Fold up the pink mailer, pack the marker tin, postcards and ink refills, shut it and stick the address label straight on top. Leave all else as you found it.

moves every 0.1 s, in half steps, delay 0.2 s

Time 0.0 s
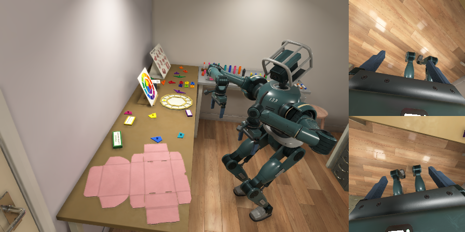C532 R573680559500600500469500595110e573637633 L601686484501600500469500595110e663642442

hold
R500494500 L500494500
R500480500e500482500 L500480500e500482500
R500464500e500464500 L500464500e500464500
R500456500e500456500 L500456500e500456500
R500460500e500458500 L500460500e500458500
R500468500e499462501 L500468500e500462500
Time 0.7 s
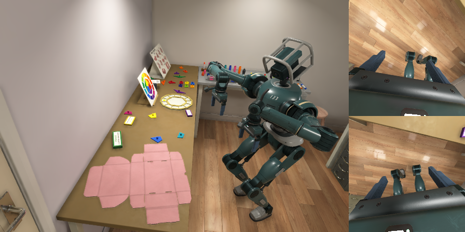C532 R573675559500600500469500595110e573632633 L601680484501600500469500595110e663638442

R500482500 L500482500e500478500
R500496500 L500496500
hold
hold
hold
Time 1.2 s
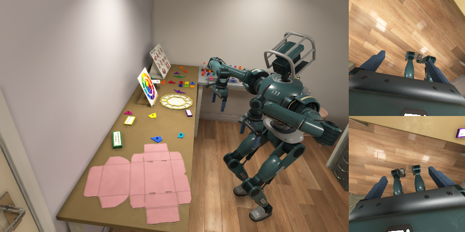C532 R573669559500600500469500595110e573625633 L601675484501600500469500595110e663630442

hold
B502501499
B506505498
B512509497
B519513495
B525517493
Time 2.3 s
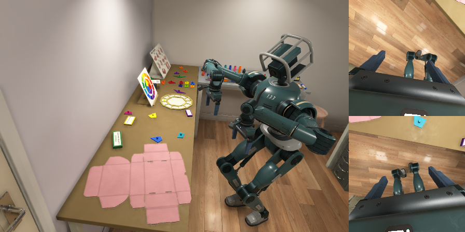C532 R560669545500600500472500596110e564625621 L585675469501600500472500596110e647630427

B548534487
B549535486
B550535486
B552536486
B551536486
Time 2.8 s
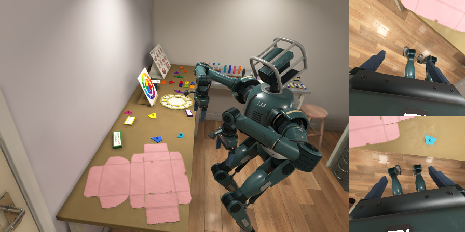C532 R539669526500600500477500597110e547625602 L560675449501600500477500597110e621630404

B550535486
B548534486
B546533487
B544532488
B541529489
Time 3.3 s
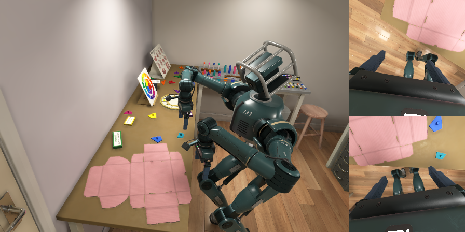C532 R515669506500600500482500598110e527625582 L532675428501600500483500599110e590630380

B537526490
B531522491
B526519492
B521515494
B516511495
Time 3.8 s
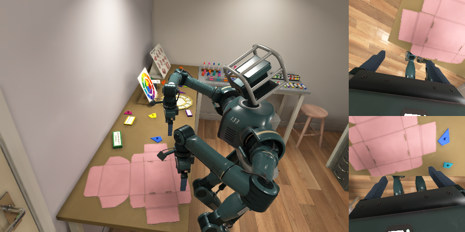C532 R497669493500600500486500599110e512625567 L511675414501600500487500599110e566630363

B511507497
B505504499
hold
hold
hold
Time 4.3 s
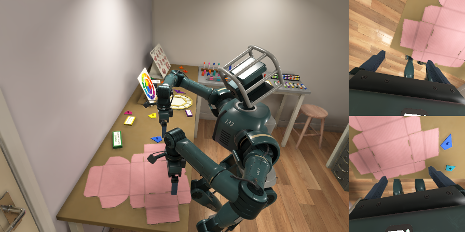C532 R491669488500600500488500599110e506625561 L504675409501600500488500599110e557630357

hold
hold
hold
R511532520497500500488 L488528534
R522566540497500500475 L478554569500498500496
R526578550496500499500 L475562583
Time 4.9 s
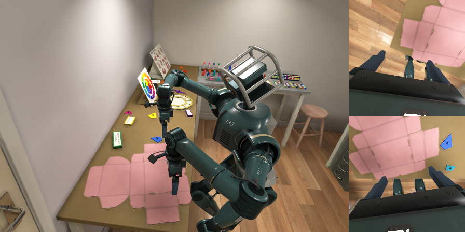C532 R491669489500600500488500599110e506625561 L505675410501600500488500599110e557630357

R528576546496498499471 L473562579
R529576544497498500500 L473564579e434508550
R528576546497500500477 L475562580501498501497
R526576547496500499500e530534554 L475562580
R526576547496498499484 L473564579
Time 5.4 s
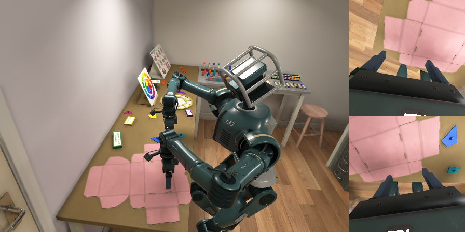C532 R499689501500600497487503599074e510636577 L498691430501600500487500599106e540632368

R526574544497498500500 L475564577
R523574539497500500494 L476562576501498501497
R517570526497500500500 L481564560
R510566513 L487568541
R506562503 L493568521
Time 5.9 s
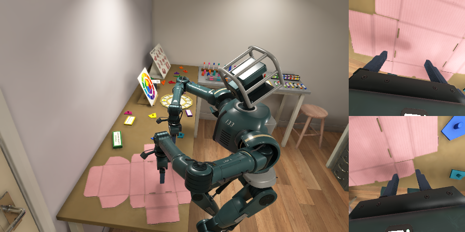C532 R506710513501600493486507599045e519647590 L491709452500600500486500599100e523640385

R501554496 L497560508
R500532494 L499536501
L500510500
hold
hold
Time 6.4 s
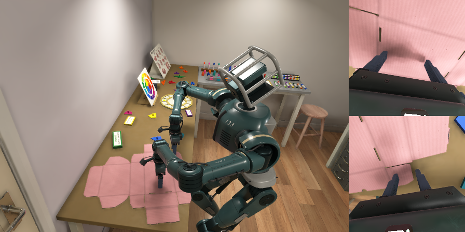C532 R508725514501600493485508599045e519654591 L489725458500600500485500599100e519649392

hold
L500506500
L500512500
L500514500
L500512500
L500512500
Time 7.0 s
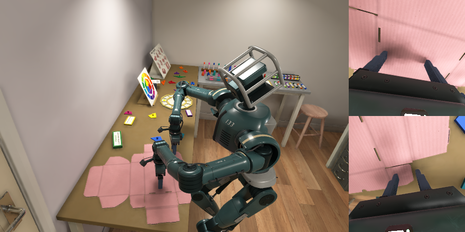C532 R508725514501600492486508599045e519654591 L489727458500600500486500599100e519649392

L499514499
L499516499
L499522499
L499526499
L499528499
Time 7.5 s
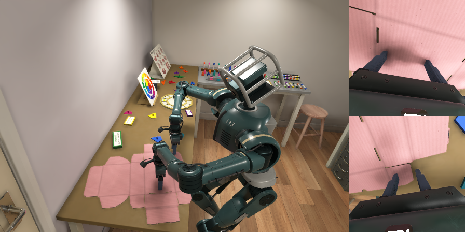C532 R508725514501600492486508599045e519654591 L489728458500600500486500599100e519651393

L499530499
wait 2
R497504500
R497506500 L499532499
R497508500
R499508499
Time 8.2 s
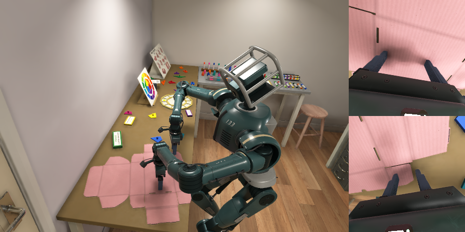C532 R508725514501600492486508599045e519654591 L489728458500600500486500599100e519651393

R499508499
R497508500
R497508500
R500510500
R500510500
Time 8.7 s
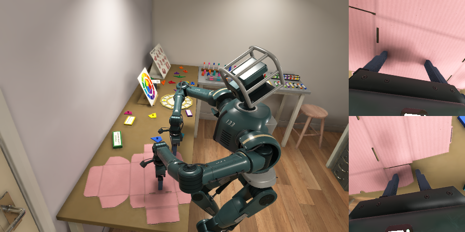C532 R508727514501600492486508599045e519655590 L489728458500600500486500599100e519651393

R497508500
R497508500
R497502500
hold
hold
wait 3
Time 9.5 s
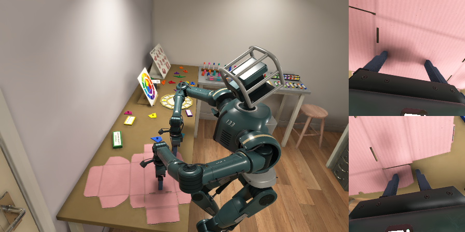C532 R509728514501600493485507599045e519656590 L489728458500600500486500599100e519651393

R496504499499500499500
R496506496
R497506491
R497506489
R497506486
R497506486
R499504484
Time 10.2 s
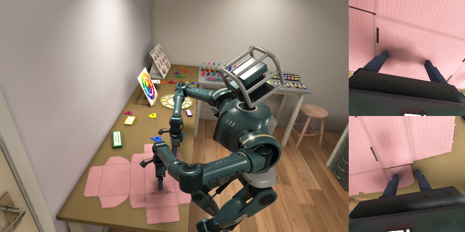C532 R509728513501600493486507599046e518656589 L489728458500600500486500599100e519651393

R500504486
R499498490
R499492490
R500484489
R499478487
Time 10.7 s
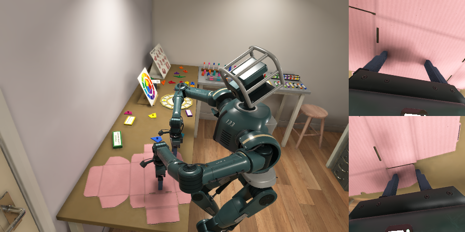C532 R509728511501600494486507599047e517656588 L489728458500600500486500599100e519651393

R500470483493500498500
R502462476490500498500
R503458463484498498500
R506458452479498495500
R508464436473500495500
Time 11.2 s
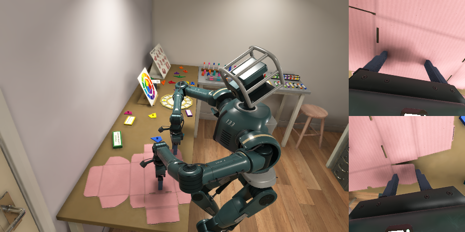C532 R509721510501600492486509599047e517653588 L489728458500600500486500599100e519651393

R510478424470500495500
R511500417466498494500
R511526420468498492500e488532479
R508552431472500494500
R507570449475500494500
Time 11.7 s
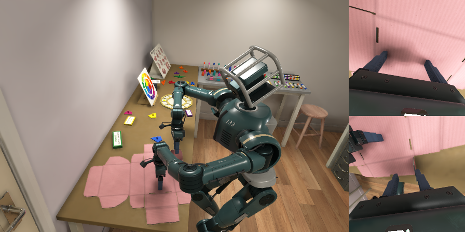C532 R511709494504596471486529595045e515652585 L489728458499600500486500599100e519651393

R502554462477500497500
R500548477484500498500
R497532489490500498500
hold
hold
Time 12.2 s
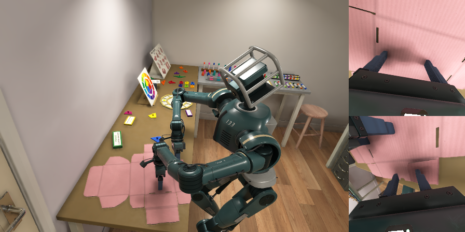C532 R514722481507587452487549586045e514664582 L489728458500600500486500599100e519651393

R487470513506500500500
R475434529511500500500
R465422539514500503500
R454432544517500503500
R436460548521500502500e499458504
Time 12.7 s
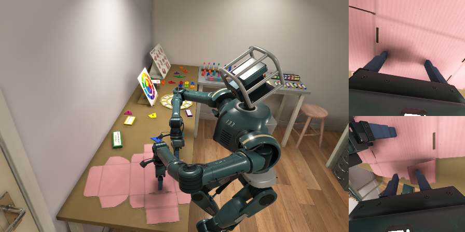C532 R511716484507589455487546588045e514660584 L489728458500600500486500599100e519651393

R420486552524500502500e496468499
R411502552524500502500e490482487
R409510549523500503500e488486484
R407518539520500503500
R406524530517500503500
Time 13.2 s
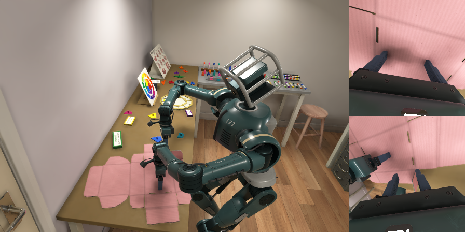C532 R493706498504596473486527595045e514650584 L489728458500600500486500599100e519651393

R406534518513500502500
R406542510510500502500
R414546506510500502500
R422550503508500503500
R446554502504500501500
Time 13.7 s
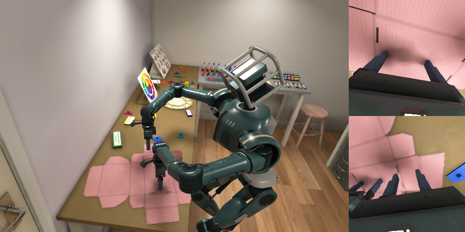C532 R468713506502599487485513598045e508651575 L489728458500600500486500599100e519651393

R473558501
R489538500501500501500
R496514499
hold
hold
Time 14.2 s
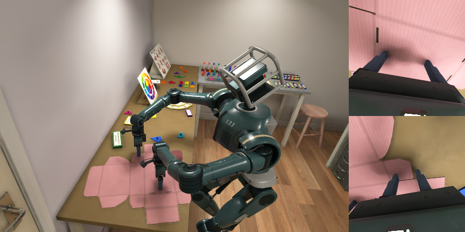C532 R456725507502600492485508598045e504656566 L489728458500600500486500599100e519651393

R497504500
hold
R497506500
R494508500
hold
hold
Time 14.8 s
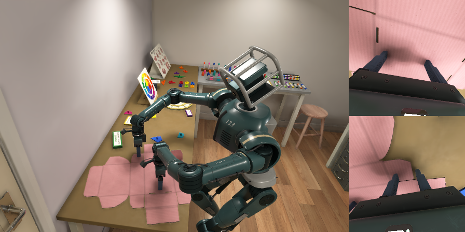C532 R456726507501600492485508599045e504657566 L489728458500600500486500599100e519651393

hold
R496508499
R496514499
R496518499
R494518497
R497512494
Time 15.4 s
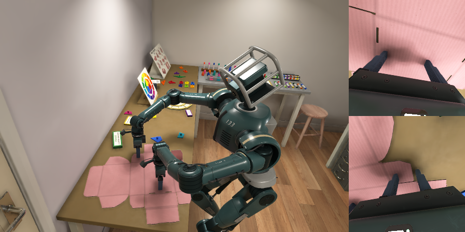C532 R455728506501600492485508599045e504657565 L489728458500600500486500599100e519651393

R497506491
R500506489
R499506487
R500506486
R500506486
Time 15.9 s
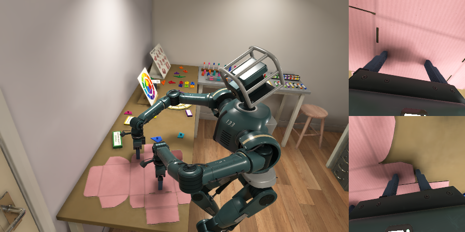C532 R455729505501600493485507599046e504658564 L489728458500600500486500599100e519651393

R500500492
R500492492
R500484489
R502480487
R502472482493500498500
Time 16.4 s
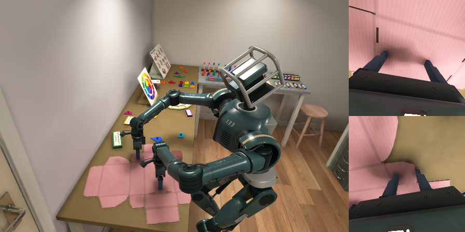C532 R455727504501600493485507599046e503658563 L489728458500600500486500599100e519651393

R503464475490500498500
R505458462486500497500
R508458451482498495500
R510466435475498494500 L500530500
R511478422469498494500 L500532500
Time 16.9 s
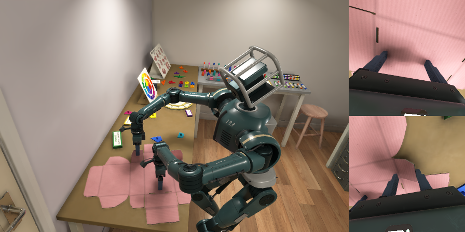C532 R456717500501599487486513598047e503654564 L489728458500600500486500599100e519651393

R514502417468498495500e497518489
R513526421469500494500
R510552435473500492500
R507570449476500493500
R502554459477500497500
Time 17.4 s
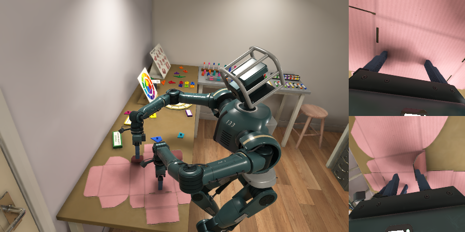C532 R459712481505593463486537592045e502655560 L489728458499600500486500599100e519651393

R500550477484500498500
R499532490
R497512497497500500500
R499510499
R499510499499500499500
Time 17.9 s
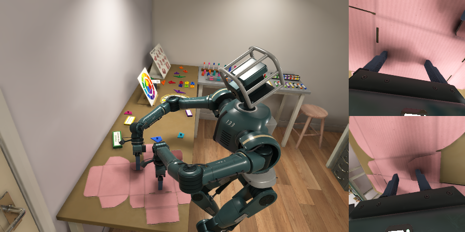C532 R460723474507587451487550586045e503666558 L489728458499600500486500599100e519651393

R500504500 L500524500
R503470511506500500500 L501488499
R509434524514500500516 L507446493501500499487
R531420532520500503500 L527430471504500501500
R553440529525500503540 L553450449506500503473
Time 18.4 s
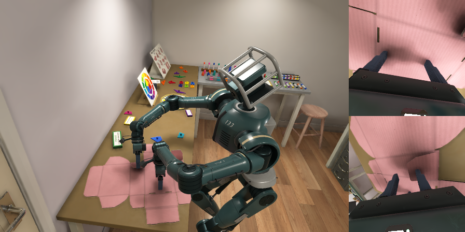C532 R460719476507588453487547587045e503665559 L490726457500600500486500599100e519650392

R569480520531500503500 L565478435506500500500
R578514511532500505532 L569494430506500500460e562490420
R571534501532500505500 L575502428504500501466
R552542491531500503518 L573504429504500501463
R540548487528500503500 L569512433
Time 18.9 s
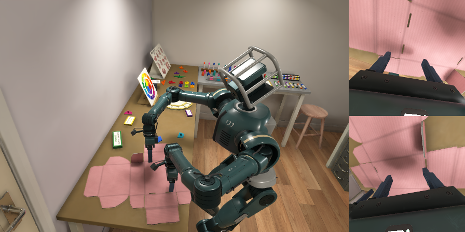C532 R477711481503598478486522596086e503652564 L505716442499600505486495599078e532644374

R531550486525500503500 L559522443503500500480
R520556492516500502500 L537542470
R507556496506500500500 L513554493
R500538500 L501538504500500497500
hold
